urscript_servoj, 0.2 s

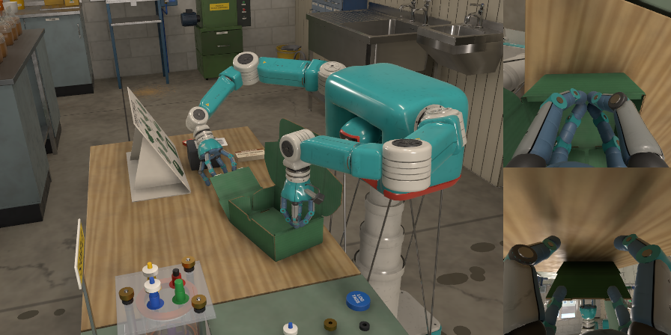R joints 82 65 -96 85 -30 56 42, 489 -219 57, -12 70 -70, -78 37 50, 86, tips 0 -50 124, 50 0 123, 0 49 123, -50 0 123. L joints 87 59 -79 115 -87 82 128, 416 195 92, 1 1 -100, 58 81 2, 5, tips 0 9 123, 9 0 123, 0 -9 123, -9 0 124. Torso joints 375. Base. Camera 911 1197 777, -32 -85 -43, -93 37 -3
servoj([1.4317, 1.1395, -1.6783, 1.4842, -0.5223, 0.9706, 0.7389]) # right
rq_move(81) # right
set_thumb([0.000, -0.050, 0.124]) # right
set_index([0.050, 0.000, 0.123]) # right
set_middle([0.000, 0.049, 0.123]) # right
set_ring([-0.050, 0.000, 0.123]) # right
servoj([1.5148, 1.0360, -1.3714, 2.0154, -1.5194, 1.4380, 2.2386]) # left
rq_move(244) # left
set_thumb([0.000, 0.009, 0.123]) # left
set_index([0.009, 0.000, 0.123]) # left
set_middle([0.000, -0.009, 0.123]) # left
set_ring([-0.009, 0.000, 0.124]) # left
set_torso([0.375])
set_base([0.000, 0.000, 0.0000])

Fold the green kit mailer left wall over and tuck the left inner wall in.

servoj([1.4104, 1.1358, -1.6638, 1.4694, -0.5069, 0.9760, 0.7093]) # right
rq_move(80) # right
set_index([0.050, 0.000, 0.122]) # right
set_middle([0.000, 0.050, 0.123]) # right
set_ring([-0.049, 0.000, 0.124]) # right
servoj([1.5000, 1.0260, -1.3828, 2.0166, -1.5358, 1.4210, 2.2454]) # left
set_thumb([0.000, 0.010, 0.123]) # left
set_index([0.023, 0.000, 0.129]) # left
set_middle([0.000, -0.009, 0.122]) # left
set_ring([-0.009, 0.000, 0.123]) # left
set_base([0.000, 0.000, 0.0001])
